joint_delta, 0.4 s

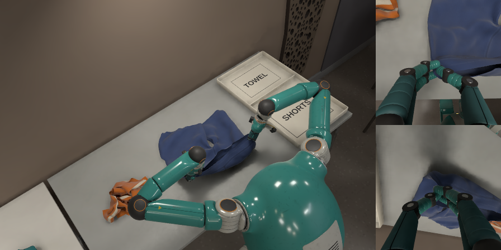R joints 104 79 -53 139 99 -90 -33, 380 -163 945, 17 10 -98, -49 87 0, 0, tips 0 -2 145, 12 -2 144, -12 8 149. L joints 105 82 -55 142 -85 92 -4, 381 190 942, 24 -1 -97, 0 -100 1, 0, tips 0 4 142, 12 -5 145, -12 -7 145. Torso joints 384. Base. Camera -383 630 2367, 55 -32 -77, -57 -82 -7

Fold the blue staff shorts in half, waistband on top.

R501501501499501500505500t500525483i500485491m500473486 L502500502498504502499500t500481488i500516492m500516492 B500500500
